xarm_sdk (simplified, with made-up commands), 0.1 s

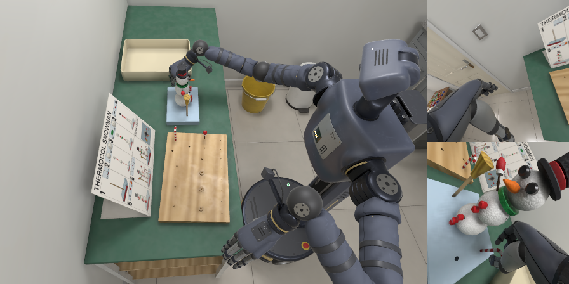R 618 -533 87, 21 -22 -95, 80 59 4, 13, tips 16 27 124, 16 67 125, 6 43 70, -10 41 63, -21 39 57. L 462 316 349, 0 0 -100, -92 -38 0, 96, tips 15 12 123, 21 -106 124, 4 -106 125, -13 -107 122, -28 -104 102. Base. Camera 619 469 1090, -12 -53 -84, -99 11 7
right.set_servo_cartesian([617.6, -533.2, 86.9, 177.4, 17.6, 125.6])
right.set_gripper_position(117)
right.move_thumb(15.6, 26.9, 124.4)
right.move_index(15.6, 66.8, 125.3)
right.move_middle(6.4, 43.3, 69.6)
right.move_ring(-10.3, 40.8, 63.5)
right.move_little(-21.4, 38.8, 57.2)
left.set_servo_cartesian([462.2, 315.5, 349.3, 179.8, -0.2, -67.6])
left.set_gripper_position(850)
left.move_thumb(15.1, 12.0, 123.1)
left.move_index(21.1, -105.7, 124.2)
left.move_middle(4.0, -106.2, 125.3)
left.move_ring(-12.5, -106.9, 121.5)
left.move_little(-28.1, -104.4, 102.2)
base.move(0.0, 0.0, 0.0)

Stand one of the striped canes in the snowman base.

right.set_servo_cartesian([617.6, -533.2, 86.8, 177.4, 17.6, 125.6])
right.set_gripper_position(116)
right.move_thumb(15.2, 26.7, 124.5)
right.move_index(15.0, 66.6, 125.6)
right.move_middle(6.4, 42.9, 73.4)
right.move_ring(-10.3, 40.7, 65.9)
right.move_little(-21.3, 38.7, 59.6)
left.set_servo_cartesian([462.1, 315.5, 349.3, 179.9, -0.2, -67.6])
base.move(0.0, -0.1, 0.0)
